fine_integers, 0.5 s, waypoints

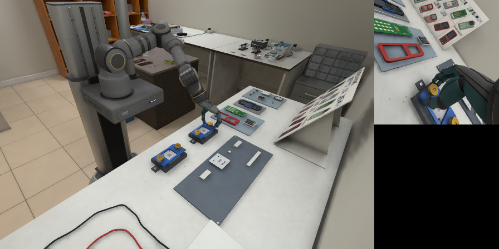R 470 181 839, -1 -1 -100, 96 29 -1, 37, tips 12 14 104, 21 64 105, 5 65 105. Base. Camera 830 -397 1315, -52 62 -59, 74 67 4
46951,18130,83949,-18744,-25160,221,3749,1234,1427,10420,2055,6417,10543,511,6454,10533,0,0,0

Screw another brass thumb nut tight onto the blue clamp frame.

47122,18126,84064,-8990,-30079,110,3771,1245,1407,10421,2055,6424,10541,512,6447,10537,-12,-8,-1
